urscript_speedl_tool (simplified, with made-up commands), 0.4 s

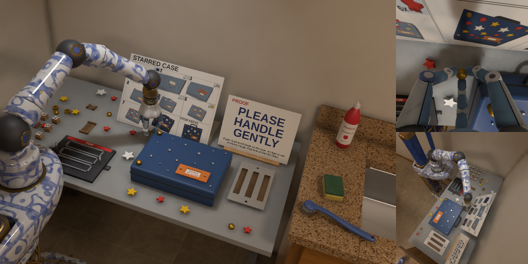R -99 1166 1419, 0 100 0, 71 0 -70, 18, tips 0 -18 147, 14 8 147, -15 9 146. Base. Camera 1215, 6 63 77, 100 -9 0

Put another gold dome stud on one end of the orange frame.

speedl(in_tool([-0.047, 0.127, -0.209, 0.00, 0.00, -0.11]), a=5)
rq_move(249)
set_thumb([0.000, 0.000, 0.000])
set_index([0.000, 0.000, 0.000])
set_middle([0.000, 0.000, 0.000])
set_base([0.000, 0.000, 0.000])
